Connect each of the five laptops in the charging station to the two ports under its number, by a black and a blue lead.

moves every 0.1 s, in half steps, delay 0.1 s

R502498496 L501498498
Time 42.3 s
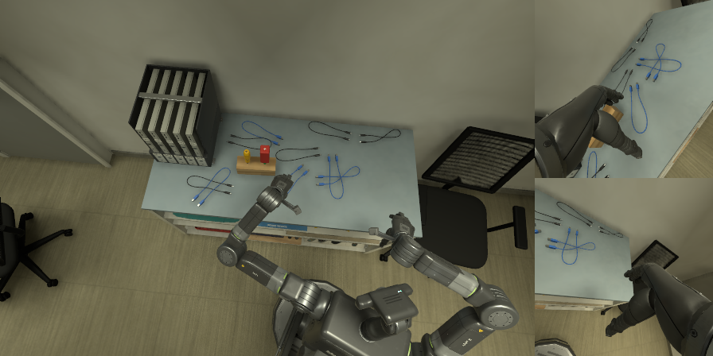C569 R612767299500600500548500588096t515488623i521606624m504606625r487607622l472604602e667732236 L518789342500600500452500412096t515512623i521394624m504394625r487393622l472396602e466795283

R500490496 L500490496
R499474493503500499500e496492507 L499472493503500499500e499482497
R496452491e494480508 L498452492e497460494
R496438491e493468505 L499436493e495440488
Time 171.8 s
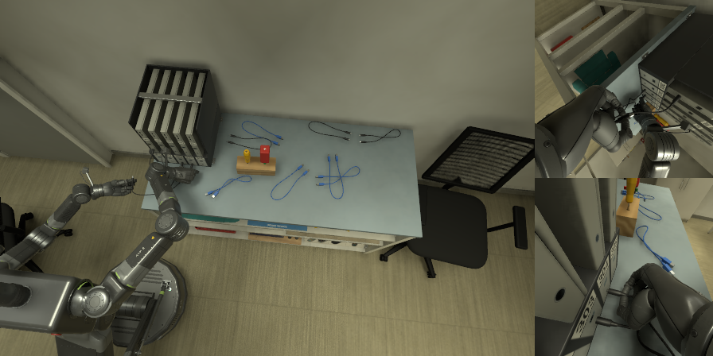C569 R405836387501588547597509480000t517537605i519552607m506545562r490542556l478541551e412768303 L347815365596474513480409463000t519465606i519445608m507455562r490457555l478459551e242833300

R497496510
R497496514
R497494514
R496494516
R497494514
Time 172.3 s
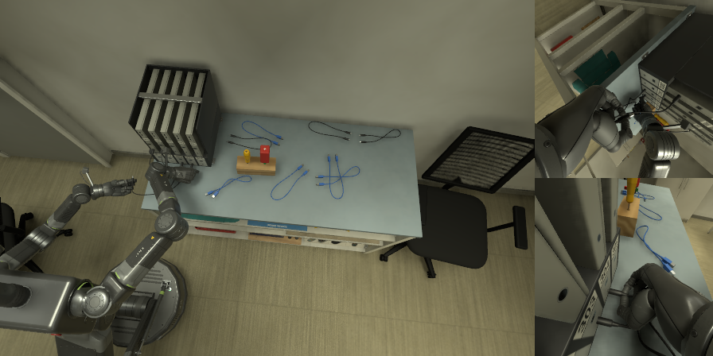C569 R405836388501588547597509480000t516538604i519552607m506545562r490542556l478541551e411768303 L347814365596474513480409463000t519465606i519445608m507455562r490457555l478459551e242833300

hold
R498492508
R500492504
R499494502
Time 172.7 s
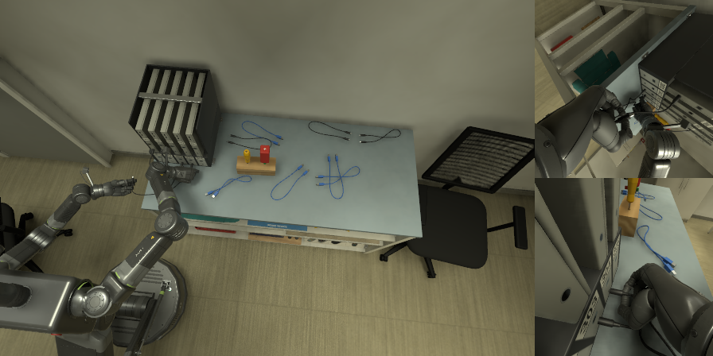C569 R405837388501588547597509480000t516540604i519550606m506545562r490542556l478541551e411768303 L347814365596474513480409463000t519465606i519445608m507455562r490457555l478459551e242833300

R498494499
R498494499
R498492499
hold
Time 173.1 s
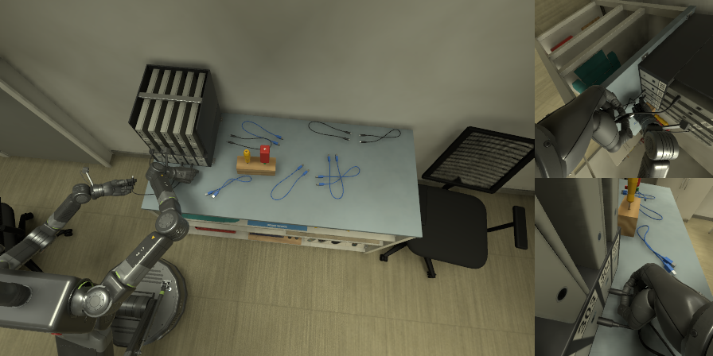C569 R405837388501588548598510480000t517540604i520550606m506545562r490542556l478541551e412768303 L347815365596474513480409464000t519465606i519445608m507455562r490457555l478459551e242833300

hold
hold
R497494501t502508497i502492495m500500502
R496496500t501500501i500502499m500498504r500499504l500500502
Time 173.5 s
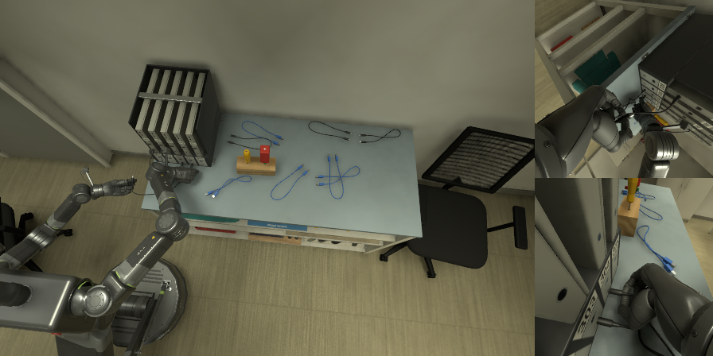C569 R405837388501588547598510480000t517540604i520550607m506545563r490542556l478541551e412768303 L347815365596474513480409463000t519465606i519445608m507455562r490457555l478459551e242833300

Rt501491502i499513501m500497507r500498508l501498507
R498496499t501488503i498516501m500499510l500499505
Rt501487503i498515501m500501509l500499503
Rt500494500i499507500m500502506r500500502l500500502
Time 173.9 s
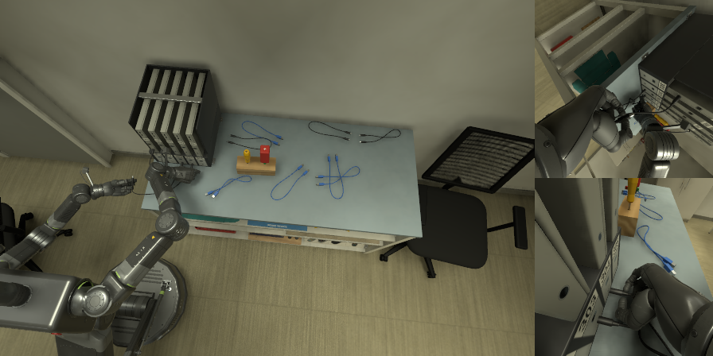C569 R405837388501588548598510480012t518528608i518566608m506543573r490540564l478540557e412768303 L347815365596474513480409464000t519465606i519445608m507455562r490457555l478459551e242833300

R498492495500498496500i500502500r500500502
R498486492501494494500t500501499i500499500e504486497
R497482489500490491500l500500501
R498482487500488491500 L498496499
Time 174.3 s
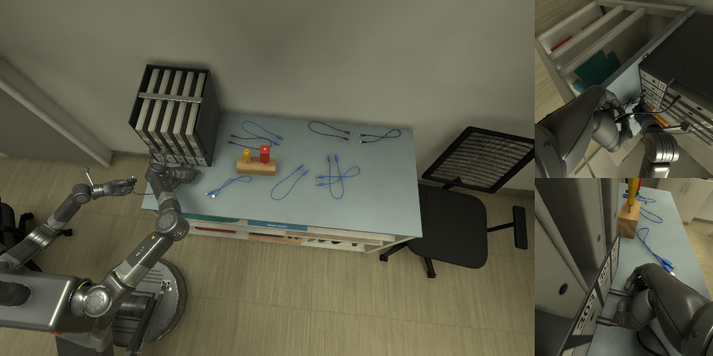C569 R405835387503588548599506484012t518528606i517566608m506544575r490540566l478540559e412766302 L347815365596474513480409464000t519465606i519445608m507455562r490457555l478459551e242834300

R498482487499490488500
R498484487501490489500l501499501
hold
Lt500494497
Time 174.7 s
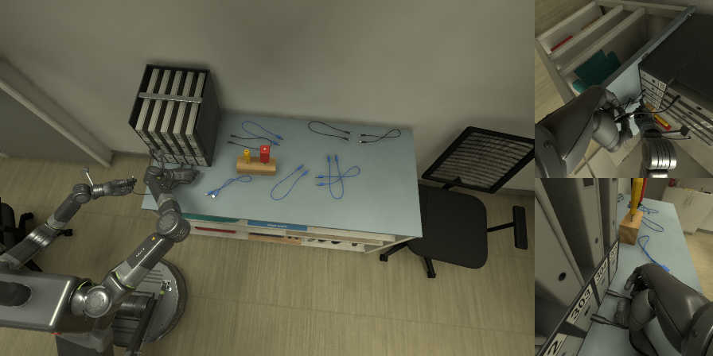C569 R405833385505587549599500490012t518528606i517566608m506544575r490540566l479539560e414765300 L347814365596474513480409463000t519465606i519445608m507455562r490457555l478459551e242833300

R498496499
hold
hold
hold
R499504502
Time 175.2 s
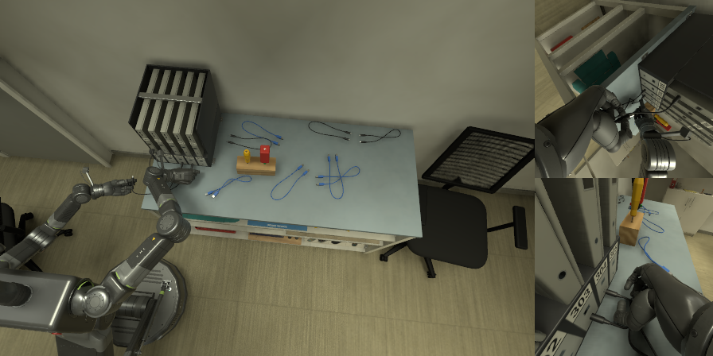C569 R405833385505587548599500490012t518528606i517566608m506544575r490540566l479539560e414765300 L347815365596474513480409464000t518465606i519445608m507455562r490457555l478459551e242833300

R501512507
R500516509
R500512509
R498506504
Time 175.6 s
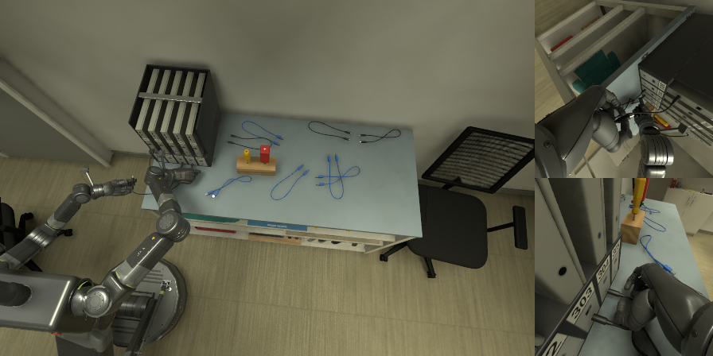C569 R405835387505587548599500490012t518528606i517566608m506544575r490540566l479539560e413767302 L347815365596474513480409464000t518465606i519445608m507455562r490457555l478459551e242834300

hold
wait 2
Rt500505500i501495500
hold
Ri501495500
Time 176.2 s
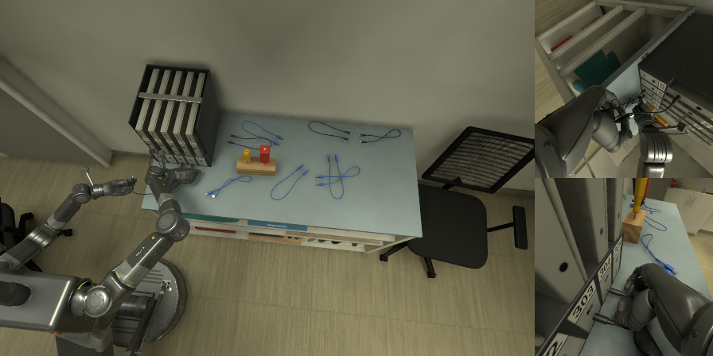C569 R405836387505587548599500490007t518531607i518563608m506544575r490540566l479539560e413767302 L347815365596474513480409464000t518465606i519445608m507455562r490457555l478459551e242834300

Ri500495500
Ri500495500
Rt500501500i500495500
Rt500503500i501495500
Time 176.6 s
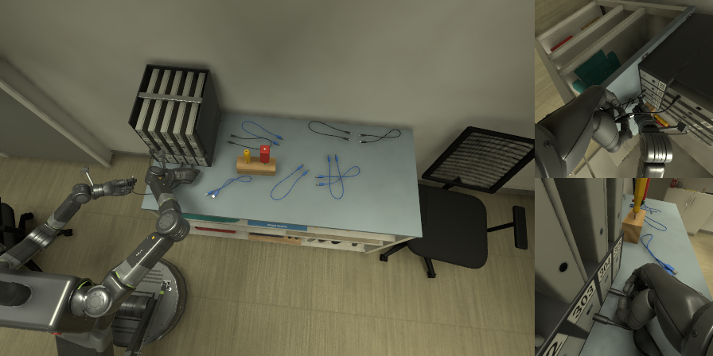C569 R405836387505587548599500490003t518533607i518558608m506544575r490540566l479539560e413767302 L347815365596474513480409464000t518465606i519445608m507455562r490457555l478459551e242833300

Rt500503500i501495500
Rt500504500i501495500
Rt500499499i500499499
Rt500504497i501495497m500499498r500500499l500500499
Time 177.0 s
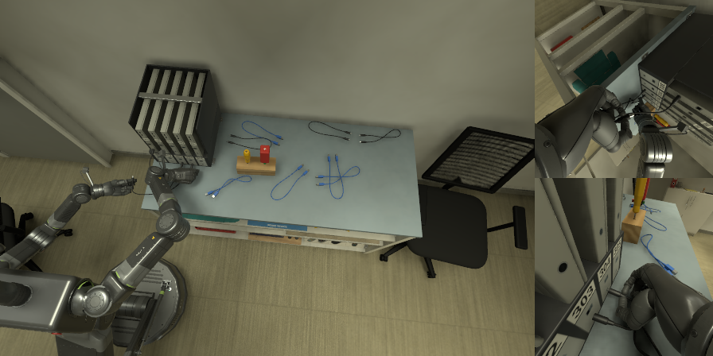C569 R406836387505587548599500490000t518535607i519554609m506544575r490540566l479539560e413767302 L347814365596474513480409463000t518465606i519445608m507455562r490457555l478459551e242833300

Rt501509495i502490494m500500497r500500497l500500497
Rt501512494i502488493
Rt501512494m500500497r500500497l501500497
Rm500500497r500500497l501501497
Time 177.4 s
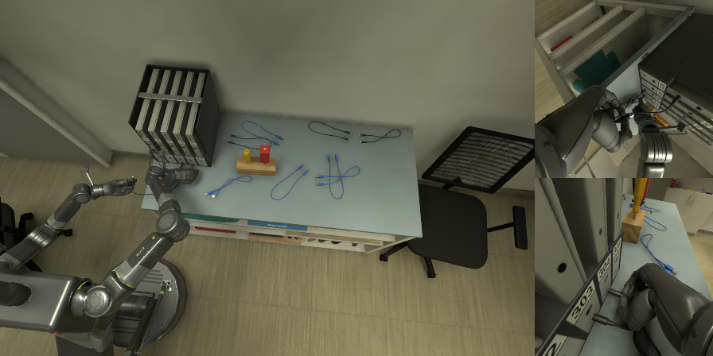C569 R406836387505587548599500490000t518537606i519553608m506544572r490540563l479539557e413767302 L347815365596474513480409463000t518465606i519445608m507455562r490457555l478459551e242833300

R497496501t501511494i503488492m500500497
Rm500500497r500500497l500500498
Rt501511494m500500497r500500497l500500498
hold
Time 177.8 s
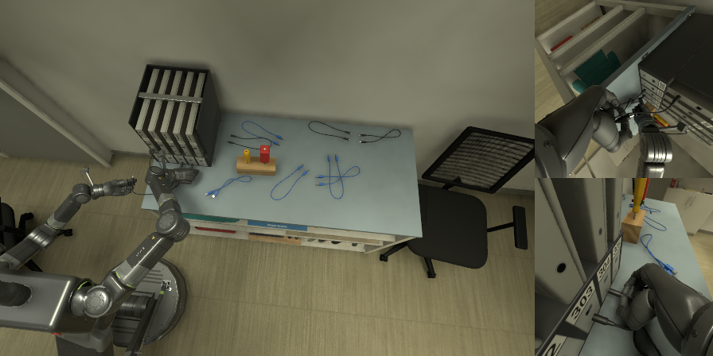C569 R406836387505587548599500489000t518537606i519553608m507544567r491540559l479540553e413767302 L347814365596474513480409463000t518465606i519445608m507455562r490457555l478459551e242833300

Rm500500497r500501498l500501498
R496496507
R495494513m500500497r499501498
R494494520
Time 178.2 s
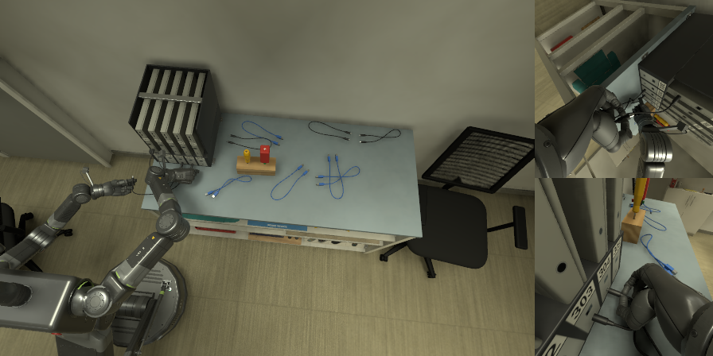C569 R406836387505588548599500489000t518537606i519553609m507544564r490541557l479540552e412767302 L347814365596474513480409463000t518465606i519445608m507455562r490457555l478459551e242833300

R493492521m500501498r499501499l500501499
R494492520
R492492514500498500500
R495492509r500502499
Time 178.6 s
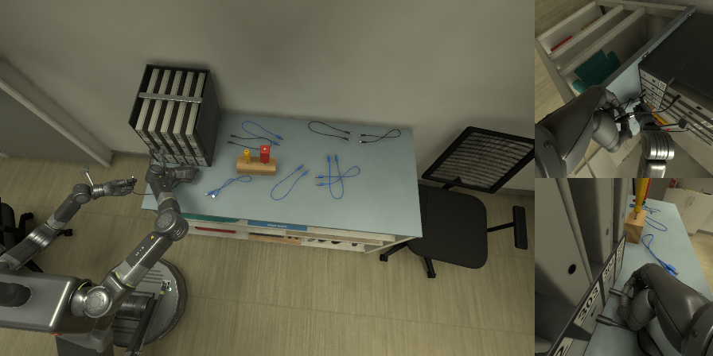C569 R406836388505588547599500489000t517538605i519554609m507545563r490542557l478541551e411768303 L347814365596474513480409463000t518465606i519445608m507455562r490457555l478459551e242833300

R496494503
R497494496
R498496492
hold
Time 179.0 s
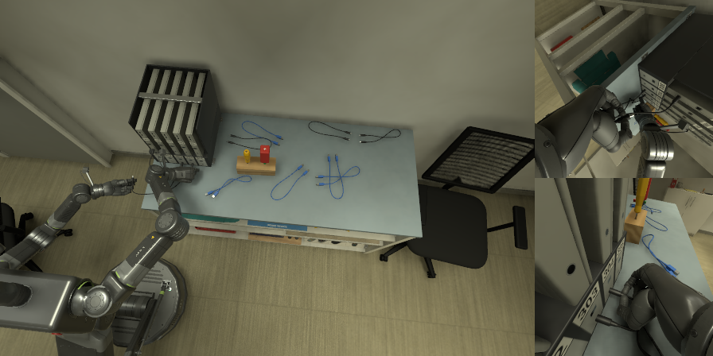C569 R406836388505588548599500490000t518538605i519554609m507545563r490543556l478541551e412767302 L347815365596474513480409464000t518465606i519445608m507455562r490457555l478459551e242833300

hold
hold
Rt501508496i503490493m500500501r500500501l500500501 L498496512492500498500
Rt500500499i501500497m500499505r500499502l500500503 L500498530484500496500
Rt499491499i499512499m500500506r500499505l501498507 L504496552473500495500
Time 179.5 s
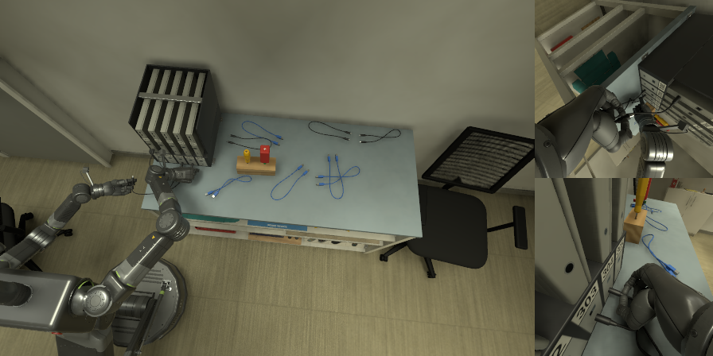C569 R406836388505588548599500490000t518538606i519553608m507545563r490543556l478541551e412767302 L347815367595473514479408466000t518465606i519445608m507455562r490457555l478459551e243832301

Rt499487501i498516499m500499506r500498505l500499505 L505498562469500495500
Rt499487501i498516500l500499503 L503496558471500496500
Ri499508500m499500505r500500502l500500502 L501498544477500497500
Ri500502500m500500505r500500502 L500496525
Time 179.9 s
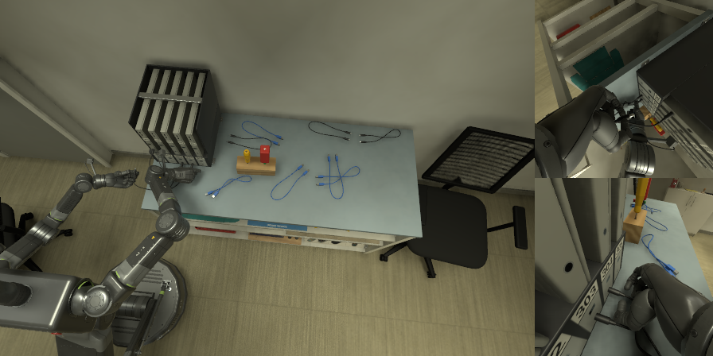C569 R406836388505588548599500490018t517525606i517571607m506544571r490541562l478540557e412767302 L348815379594473519476404485000t518465606i519445608m507455562r490457555l478459551e249827308

Rm500500504r500500502 L498496508496498500500
Rt499498501r500500502l501500501
Rr500500502
L498498499500500500500
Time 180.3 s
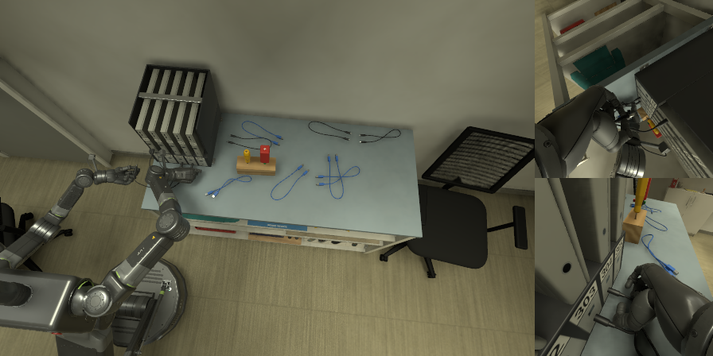C569 R406836388505588548599500490018t517524606i517570607m506544574r490541564l479540559e413767302 L348814380594474520476404487000t518465606i519445608m507455562r490457555l478459551e249826308

Rr500499501l500499501
Rr500499501
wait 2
R497496501
hold
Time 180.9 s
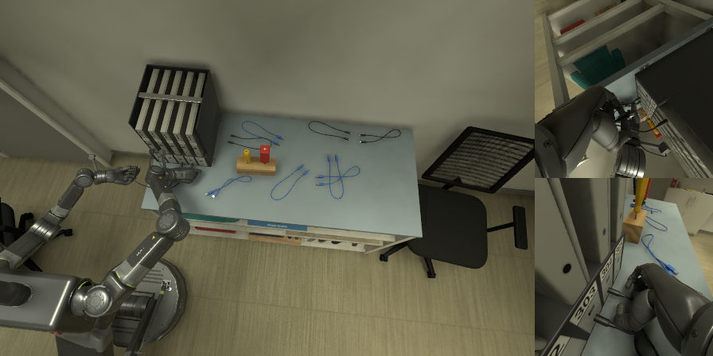C569 R406836388505588548599500490019t517523607i517570607m506544574r490540566l478539560e412767302 L348814380594474520476404487000t518465606i519445608m507455562r490457555l478459551e249826308

hold
hold
hold
Rt501499500
hold
hold
Rt501499500
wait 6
R497498501t502499500
hold
hold
R496496498
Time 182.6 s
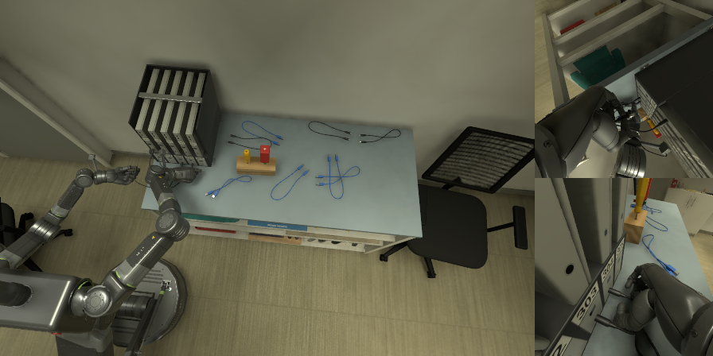C569 R406836388504588548600500490018t517524606i517570607m506544574r490540566l478539560e412767302 L348814380594474520476404487000t518465606i519445608m507455562r490457555l478459551e249826308

R496492495
R496482491e501486498
R497466480501500498500t500499500
R497448464501496498500t499500500
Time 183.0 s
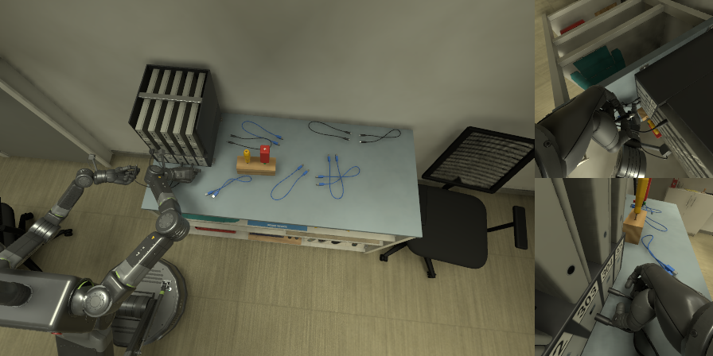C569 R405833387505587548600500490019t518523606i517570607m506544574r490540566l478539560e413765301 L348814380594474520476404487000t518465606i519445608m507455562r490457555l478459551e249826308

R495440441500484496500
R493434419502470492500
R487438400505462491500e573466410
R478444393511466497500e571476402
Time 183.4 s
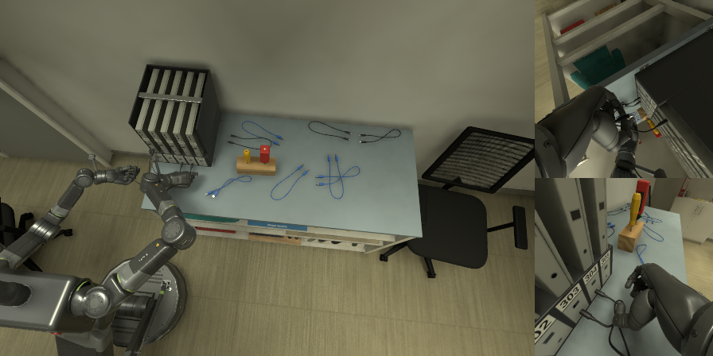C569 R404822373500587550600496506019t517523606i517570607m506544574r490540566l478539560e425759289 L348814380594474520476404487000t518465606i519445608m507455562r490457555l478459551e249826308

R459454394524486510500e553492417
R446462405533510522500e537518443
R448474431532520526500
R460488460524520524500e505528496
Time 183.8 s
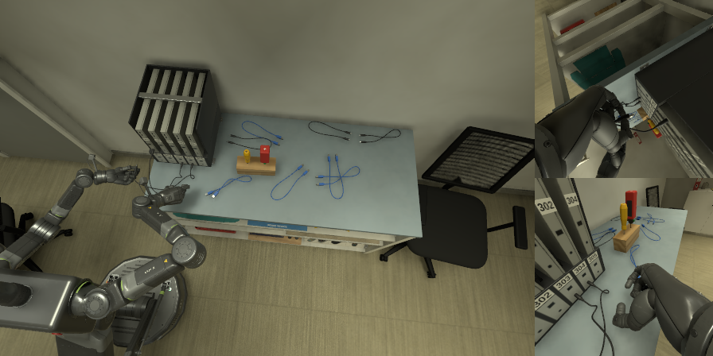C569 R395814356492576565600505507019t517523606i517570607m506544574r490540566l478539560e433760276 L348814380594474520476404487000t518465606i519445608m507455562r490457555l478459551e249826309

R467494478519518519500e504550502 L498498499
R470496480516518517500e501588503
R471492478516518517500e498618499
R468492479516518520500e489628499
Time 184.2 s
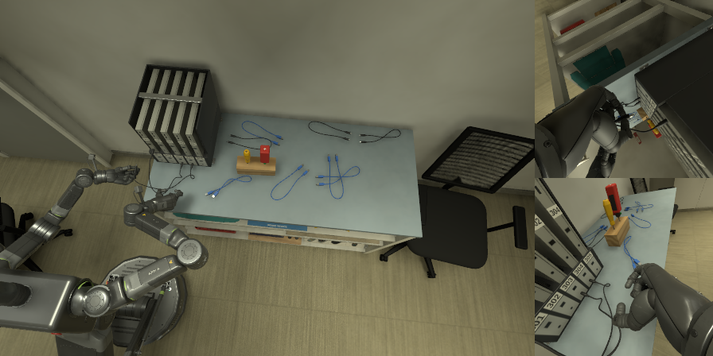C569 R390813352491567574599517497019t517523606i517570607m506544574r490540566l478539560e433774277 L348814380594474520476404487000t518465606i519445608m507455562r490457555l478459551e249826308

R464492483519516524500e479630498
R458490485522516527500e467628498
R455490487522514532500e456626497
R438488494524508544500e440630497
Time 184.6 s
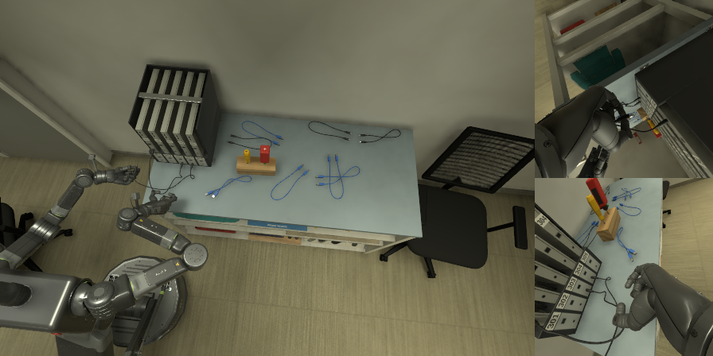C569 R381811349487553584592538490019t517523606i517570607m506544574r490540566l478539560e427798276 L348814380594474520476404487000t518465606i519445608m507455562r490457555l478459551e249826308

R422486506529500556500e427632493
R414484522528490562500e423622484
R412484537528478562500e419608477
R417484549524468561500e413600472
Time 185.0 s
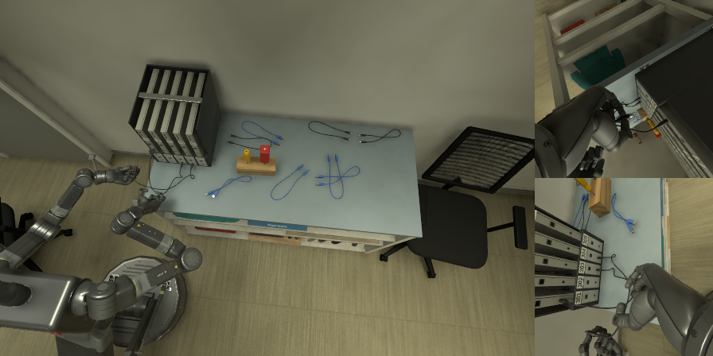C569 R364807355463528588569572506019t517523606i517570607m506544574r490540566l478539560e413821274 L348814380594474520476404487000t518465606i519445608m507455562r490457555l478459551e249826308

R421490555521460559500e404594471
R429492560517456557500e402576479
R444498558510454553500e433546489
R485510549493456544500
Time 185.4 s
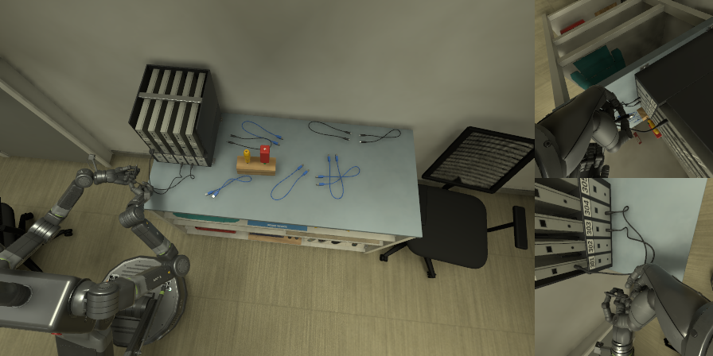C569 R352806364437505578539588526019t517523606i517570607m506544574r490540566l478539560e396836270 L348815380594474520476404487000t518465606i519445608m507455562r490457555l478459551e249826308

R521522536476458528500
R531532523467466512500
R512534516467476498500
R477528513479488493500
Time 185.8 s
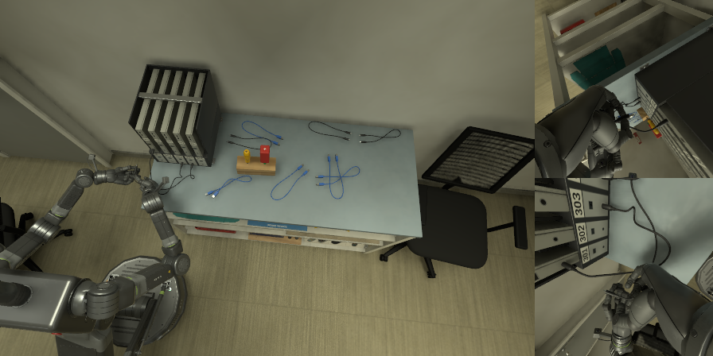C569 R355813369420511559523596514019t517523606i517570607m506544574r490540566l478539560e400831275 L348815380594474520476404487000t518465606i519445608m507455562r490457555l478459551e249826308

R458516511491496495500
R463506505
hold
R496498498
